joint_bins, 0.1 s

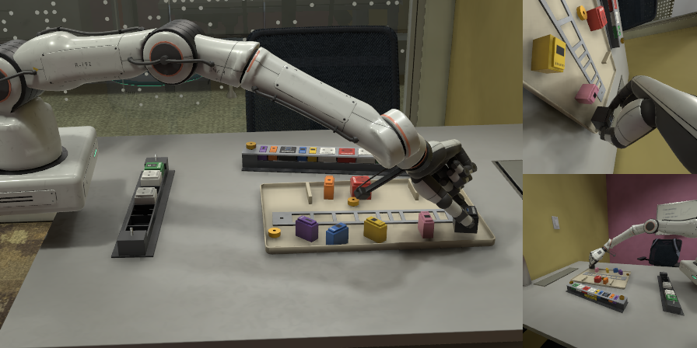R joints 21 73 41 47 57 -164, 937 -173 65, 66 -16 -74, 24 97 0, 21, tips 22 37 176, 22 96 178, 9 62 91, -14 59 81, -31 59 73. Torso joints 504. Base. Camera 420 -1419 741, 8 91 -41, 99 -10 -2

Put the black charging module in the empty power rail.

128 122 130 124 130 132 12 128 128 128 128 128 128 128 129 127 128 129 128 128 128 128 128 128 128 128
